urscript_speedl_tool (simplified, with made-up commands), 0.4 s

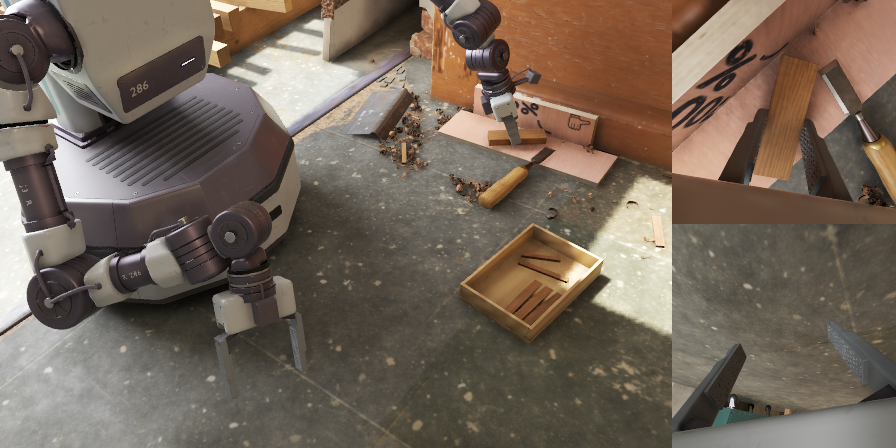R -182 759 529, 4 88 -48, 82 24 52, 104. L 340 838 1206, 34 94 -3, -8 0 -100, 39. Camera 862, -7 66 75, 99 10 0

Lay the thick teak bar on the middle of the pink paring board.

right: speedl(in_tool([0.000, 0.000, 0.000, 0.00, 0.00, 0.00]), a=5)
right: rq_move(0)
left: speedl(in_tool([0.000, 0.002, 0.005, 0.00, -0.01, 0.00]), a=5)
left: rq_move(125)
